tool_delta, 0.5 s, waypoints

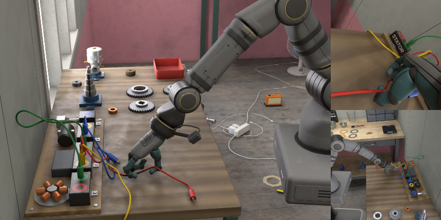R -55 637 975, -4 100 7, -90 -1 -43, 18, tips 14 18 91, 14 61 91, 6 36 61. Camera 645, 0 43 90, 100 0 0

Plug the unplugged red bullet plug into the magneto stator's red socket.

R500505494500500500505t500497500i500503500m500500500
